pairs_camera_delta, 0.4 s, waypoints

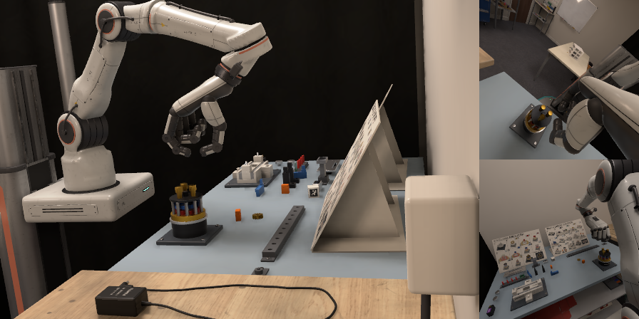R -102 -6 1330, 4 98 19, -99 1 16, 8, tips 24 45 155, 25 88 156, 9 62 104, -14 57 92, -31 56 81. Base. Camera 424, -9 -98 -19

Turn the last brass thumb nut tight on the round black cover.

position x=+7 y=-7 z=-3 rotation rx=+0.0 ry=-0.1 rz=+0.1 thumb thumb_x=+0 thumb_y=+0 thumb_z=+0 index index_x=+0 index_y=-1 index_z=+0 middle middle_x=+0 middle_y=+0 middle_z=+1 ring ring_x=+0 ring_y=+0 ring_z=+1 little little_x=+1 little_y=-1 little_z=+4
